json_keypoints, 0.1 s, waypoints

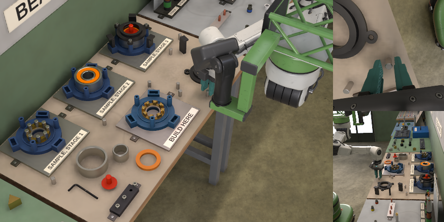R 647 -176 25, 0 0 -100, -98 22 0, 25. Base. Camera 91 1066 1364, 35 -59 -73, -86 -51 0
{"arm": {"points": [647.7, -175.7, 144.9, 669.5, -180.9, 24.8, 625.4, -171.1, 24.9]}, "base": [0.0, 0.0, 0.000]}

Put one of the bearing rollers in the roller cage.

{"arm": {"points": [647.4, -175.4, 140.4, 661.6, -179.0, 20.4, 633.2, -172.4, 20.4]}, "base": [0.0, 0.1, 0.000]}
